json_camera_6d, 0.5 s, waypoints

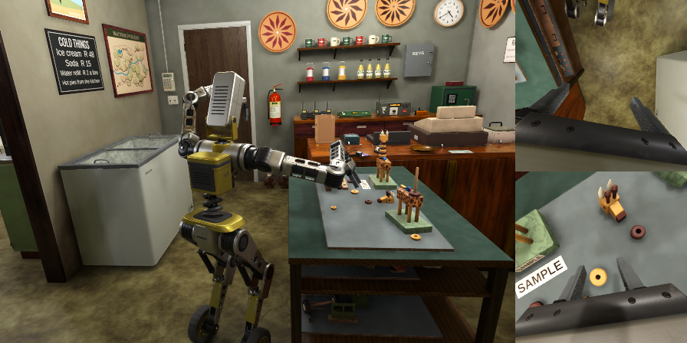R 500 59 1602, 50 87 4, -43 29 -85, 56. L -118 -315 1901, 5 95 30, -86 -12 50, 110. Base. Camera 635, -5 -95 -30
{"right": {"position": [0.500, 0.059, 1.602], "rotation": [0.752, -0.409, -0.517, -0.431, 0.289, -0.855], "gripper": 0.056}, "left": {"position": [-0.118, -0.315, 1.901], "rotation": [-0.516, 0.281, -0.809, -0.855, -0.118, 0.505], "gripper": 0.110}, "base": [0.000, 0.000, 0.000]}

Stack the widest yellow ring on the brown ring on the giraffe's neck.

{"right": {"position": [0.495, 0.070, 1.627], "rotation": [0.764, -0.403, -0.505, -0.415, 0.292, -0.861], "gripper": 0.059}, "left": {"position": [-0.118, -0.315, 1.901], "rotation": [-0.516, 0.281, -0.809, -0.855, -0.118, 0.505], "gripper": 0.110}, "base": [0.000, 0.000, 0.000]}
